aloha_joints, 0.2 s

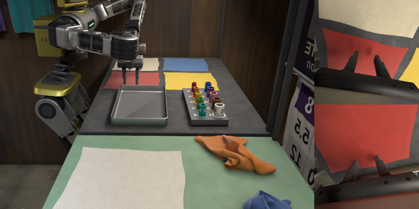R joints 87 32 -95 129 84 -87 8, 295 -74 29, 0 0 -100, 100 0 0, 45. L joints 113 33 -118 133 -85 66 4, 294 106 41, 0 0 -100, 100 1 0, 43. Torso joints 368. Base. Camera 465 -1351 507, -3 91 -42, 100 4 1
[1.969, 0.582, -2.059, 2.317, -1.492, 1.161, 0.071, 0.39, 1.524, 0.551, -1.658, 2.252, 1.466, -1.511, 0.132, 0.41, 0.368, 0.000, 0.000, 0.000]

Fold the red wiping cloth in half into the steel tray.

[1.942, 0.566, -2.096, 2.312, -1.545, 1.129, 0.088, 0.39, 1.512, 0.551, -1.671, 2.249, 1.444, -1.502, 0.132, 0.41, 0.369, 0.000, 0.000, 0.000]
